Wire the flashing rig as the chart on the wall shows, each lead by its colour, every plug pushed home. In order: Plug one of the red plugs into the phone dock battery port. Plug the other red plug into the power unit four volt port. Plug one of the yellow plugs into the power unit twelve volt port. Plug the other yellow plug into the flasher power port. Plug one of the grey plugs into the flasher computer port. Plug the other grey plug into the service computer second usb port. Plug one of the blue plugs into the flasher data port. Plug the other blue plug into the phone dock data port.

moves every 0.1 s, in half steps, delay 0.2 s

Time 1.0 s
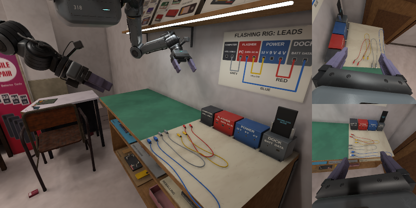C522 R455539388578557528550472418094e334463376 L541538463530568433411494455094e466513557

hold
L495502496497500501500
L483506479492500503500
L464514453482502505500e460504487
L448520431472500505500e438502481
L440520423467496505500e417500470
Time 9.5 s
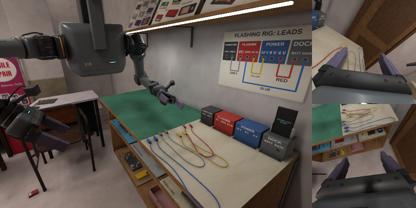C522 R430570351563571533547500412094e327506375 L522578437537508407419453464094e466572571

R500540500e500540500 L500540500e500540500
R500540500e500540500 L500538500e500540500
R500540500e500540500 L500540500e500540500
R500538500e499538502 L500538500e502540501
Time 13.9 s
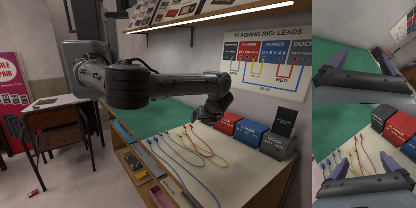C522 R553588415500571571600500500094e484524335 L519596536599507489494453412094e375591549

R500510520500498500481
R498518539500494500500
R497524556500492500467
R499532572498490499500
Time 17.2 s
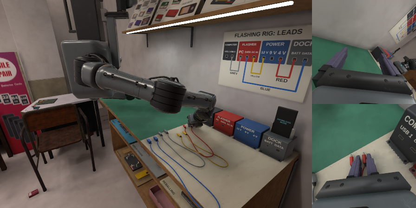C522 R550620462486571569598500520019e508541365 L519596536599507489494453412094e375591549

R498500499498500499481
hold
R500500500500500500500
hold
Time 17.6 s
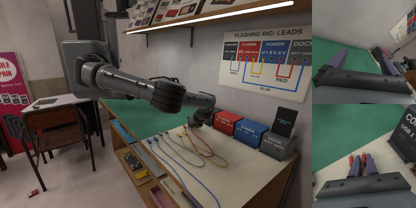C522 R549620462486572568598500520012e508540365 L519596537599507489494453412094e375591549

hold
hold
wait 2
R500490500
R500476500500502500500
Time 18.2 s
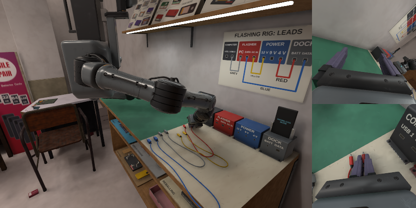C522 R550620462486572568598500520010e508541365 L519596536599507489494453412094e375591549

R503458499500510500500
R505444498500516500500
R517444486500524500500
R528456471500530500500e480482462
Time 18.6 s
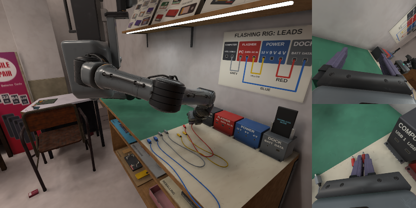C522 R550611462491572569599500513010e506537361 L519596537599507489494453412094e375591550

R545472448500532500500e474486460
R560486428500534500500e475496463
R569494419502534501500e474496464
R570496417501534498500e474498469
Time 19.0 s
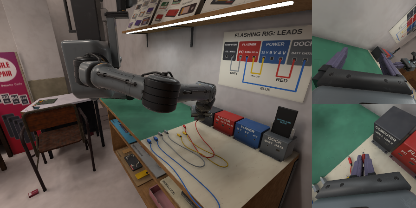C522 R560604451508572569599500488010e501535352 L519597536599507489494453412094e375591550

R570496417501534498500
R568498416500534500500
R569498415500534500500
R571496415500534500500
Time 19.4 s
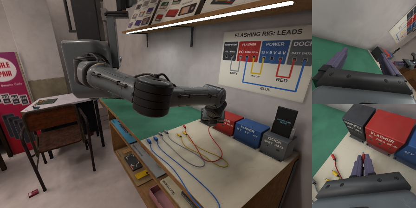C522 R577604430528571564592500460010e496535346 L519597536599507489494453412094e375591549

R569498415498534499500
R569496415498536499500
R569496415500536500500
R568496416500534500500
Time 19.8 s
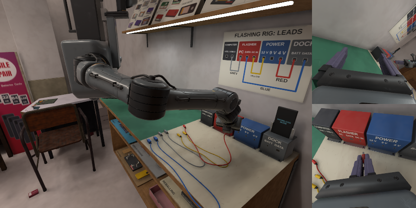C522 R592603411544572554578500437010e494535345 L519596536599507489494453412094e375591549

R565498417498532499500
R563500423498532499500
R552512442500526500500
R539526467500520500500
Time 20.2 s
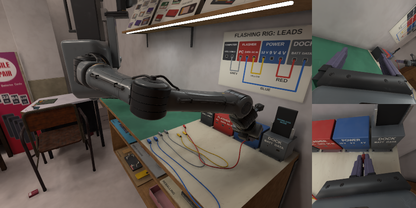C522 R605603395554572543563500422010e496536347 L519596536599507489494453412094e375591549

R525534487500512500500
R516534503500506500500
R512524508
R511512509499502497500
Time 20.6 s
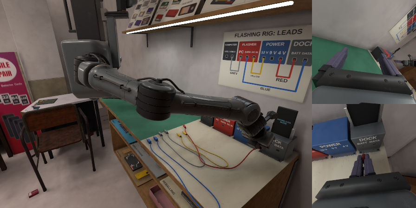C522 R612609390558572538554500416010e499539351 L519596537599507489494453412094e375591549

R511504505
R506502505500500500500
R505500504
R504500502
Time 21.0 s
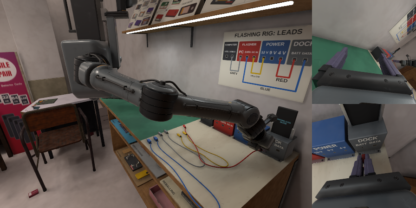C522 R614611392559571537554500416010e501540354 L519596536599507489494453412094e375591549

R504500502
hold
hold
hold
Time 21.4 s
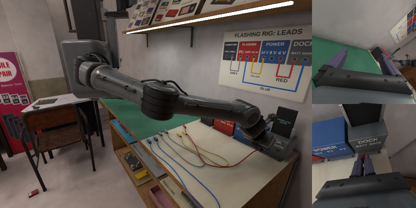C522 R614611392559572537554500416010e501540355 L519596537599507489494453412094e375591549

R505502504
R512502508
R513502510
R514500508
R514498508
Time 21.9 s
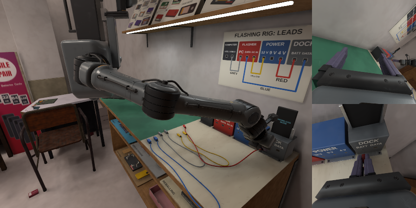C522 R616611393559571537554500416010e503541357 L519596536599507489494453412094e375591549

R514496508
R517494510
R520492513
R522490514501502498500
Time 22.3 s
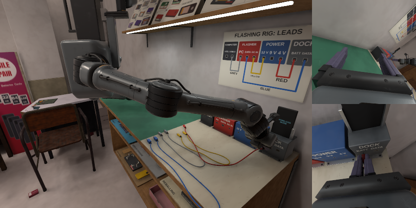C522 R618611394558572537554500416010e505540360 L519597536599507489494452412094e375591549

R526490516
R524490515
hold
hold
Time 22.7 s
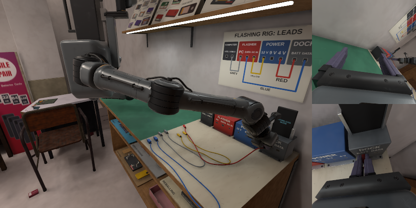C522 R619611395557574536553500415010e507540363 L519597536599507489494452412094e375591549

hold
R514492508
R508494506
R504498502
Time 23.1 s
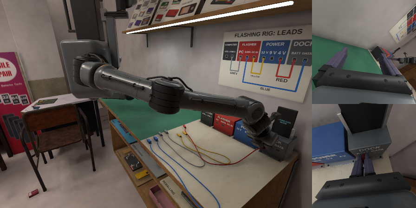C522 R619611395557574536553500415010e507540363 L519597536599507489494452412094e375591549

R500500500
R498500499
R496502498
hold
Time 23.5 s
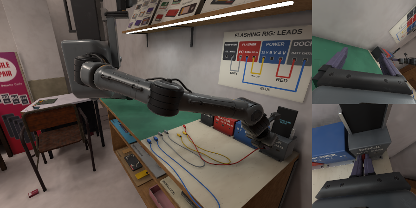C522 R619611395559572537553500415010e505541361 L519596537599507489494453412094e375591549

hold
R498500499
R500500500500500500511
R502500501
hold
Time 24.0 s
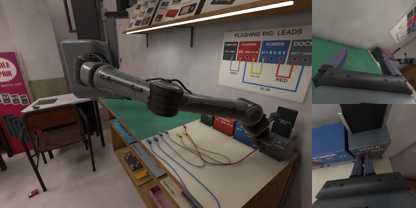C522 R619611395559572537553500415010e505541360 L519596537599507489494453412094e375591549

hold
hold
hold
R493492497
R487480494500498500500
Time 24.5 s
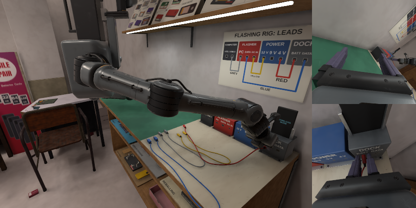C522 R619611395559572537553500415021e505541361 L519596536599507489494453412094e375591549

R480464487500490500500
R473456488500480500500
R460460502500472500500
R448472523499466502500
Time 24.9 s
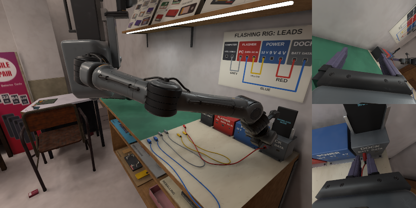C522 R615606394557572540557500418021e502537355 L519596537599507489494453412094e375591549

R432488544499466502500
R422498562502466501500
R416504570502464501500e478490475
R415506572500464500500
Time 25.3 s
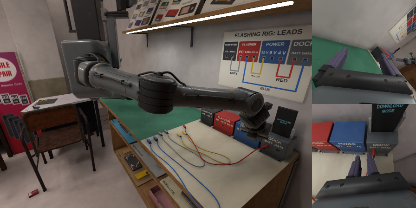C522 R603601400546572552576500434021e497534348 L520596536599507489494453412094e375591549

R415506572500466500500
R414506569502466501500
R414508569501464503500
R414508571499464502497
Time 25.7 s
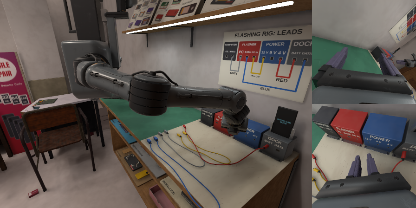C522 R584602416531572562590499457021e494533344 L520596536599507489494453412094e375591550

R414506571500466500500
R414506569500466500500
R415506567502466501497
R418506566502466501500
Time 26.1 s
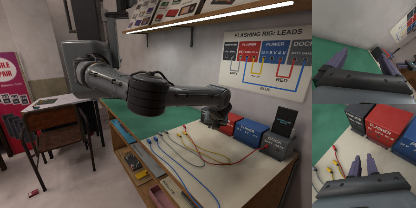C522 R565603431513572568598500482021e494533344 L520596537599507489494453412094e375591550

R426508559499468502500
R437510548500474500500
R457514533500478500500
R472520518500484500500
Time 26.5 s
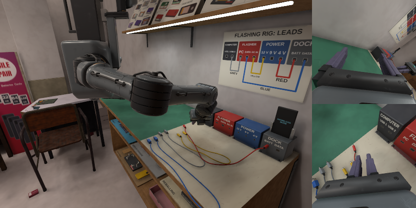C522 R548605445496572569600500506018e497533347 L519596537599507489494453412094e375591549

R487518510500488500500
R491516505499492502500
R497512501500496500500
R500510500500496500500
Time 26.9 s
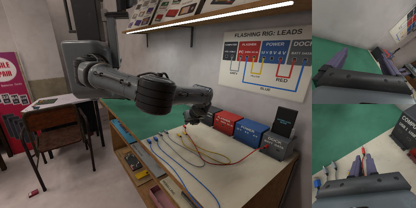C522 R542609449488572568598500518018e499535350 L519596536599507489494453412094e375591549

R500506500
R500504500
R500504500
R498504499500498500500
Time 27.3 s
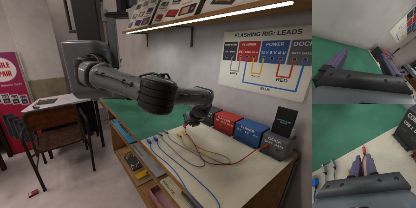C522 R542611449486572568598500520018e500535351 L520596537599507489494453412094e375591549

hold
hold
hold
R499504508
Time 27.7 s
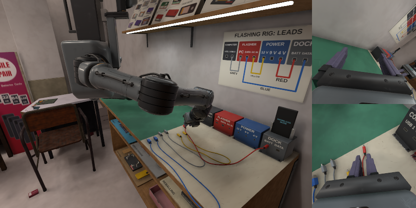C522 R542611449485572568598500521018e500535352 L519596537599507489494453412094e375591549

R498508519
R493516534
R491522544e514512524
R493528541503500499500e515512524
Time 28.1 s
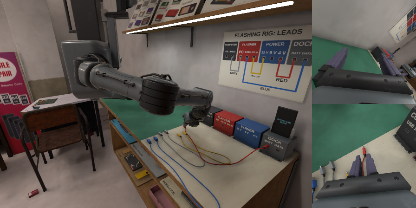C522 R540614455485572568598500521018e502537354 L520596536599507489494453412094e375591549

R495530526e513518521
R497524512500500500500
R498514504
R500506500
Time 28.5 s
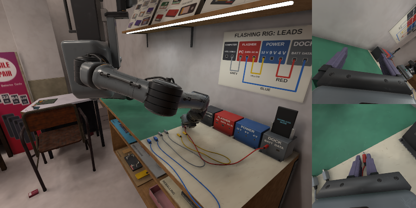C522 R540619460485572568598500521018e504540358 L519596537599507489494453412094e375591549

hold
R500502500500500500482
hold
hold
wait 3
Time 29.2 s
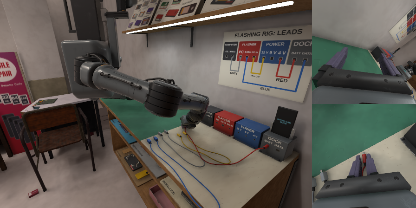C522 R540620460485572568598500521018e504540358 L519596536599507489494453412094e375591549

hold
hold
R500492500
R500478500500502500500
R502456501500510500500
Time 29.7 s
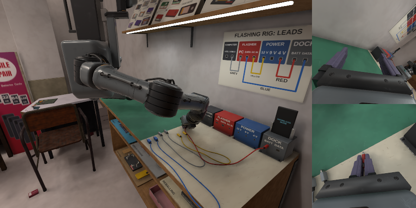C522 R539619460485572568598500521011e504540358 L519596537599507489494453412094e375591549

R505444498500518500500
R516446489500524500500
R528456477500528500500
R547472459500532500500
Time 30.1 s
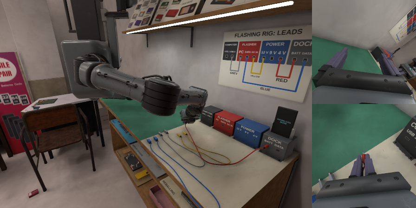C522 R541609459494572569600500509012e501537353 L519596536599507489494453412094e375591550

R562486444502534501500
R571494435502536501500
R571496433500536500500
R574496432500534500500
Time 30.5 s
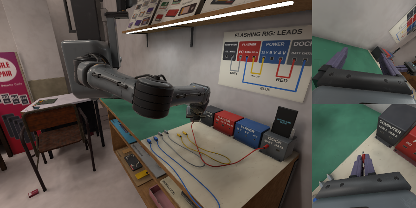C522 R554604447512571569599500483011e495536346 L519596536599507489494453412094e375591550

R574496432500534500500
R573498430498536499500
R573498430498536499500e491496491
R573496430500536500500e496492494
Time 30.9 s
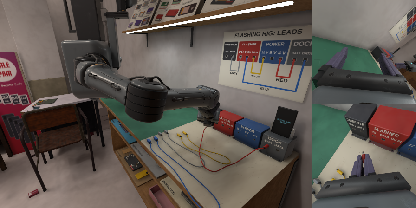C522 R570604432529572563590501457011e492536343 L520596536599507489494453412094e375591549

R572496431501536498500
R573496430501536498500
R571496429500534500500
R570500432498534499500
